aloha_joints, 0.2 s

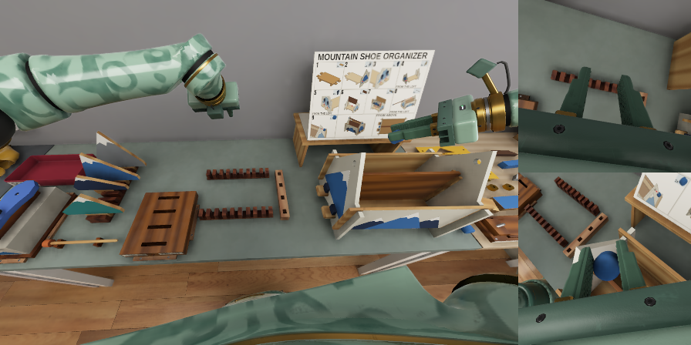R joints 55 110 -57 117 -54 49 -68, 396 -408 360, 54 54 -65, 70 -71 0, 27. L joints 103 15 -94 91 -143 87 49, 584 3 345, 59 -11 -80, -13 -99 4, 33. Torso joints 378. Base. Camera 127 -14 628, 61 -12 -78, -19 -98 0
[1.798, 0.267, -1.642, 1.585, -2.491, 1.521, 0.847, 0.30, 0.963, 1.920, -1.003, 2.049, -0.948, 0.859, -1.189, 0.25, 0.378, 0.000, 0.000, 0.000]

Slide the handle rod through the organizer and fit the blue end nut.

[1.798, 0.266, -1.642, 1.586, -2.491, 1.522, 0.848, 0.30, 0.964, 1.921, -1.004, 2.049, -0.946, 0.860, -1.191, 0.16, 0.378, -0.005, -0.037, -0.025]
